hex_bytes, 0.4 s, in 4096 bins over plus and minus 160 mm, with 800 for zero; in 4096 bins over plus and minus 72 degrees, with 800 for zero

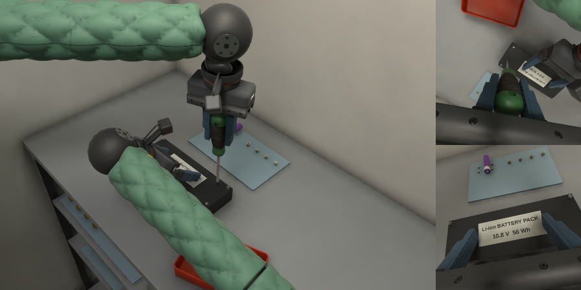R -68 629 631, 52 66 53, 71 0 -70, 100. L 19 475 557, 0 100 0, -92 0 39, 31. Base. Camera 698, 2 67 74, 100 -4 0

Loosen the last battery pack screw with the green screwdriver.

77F7F68A38008008001699638768A180180091DFF8800800800
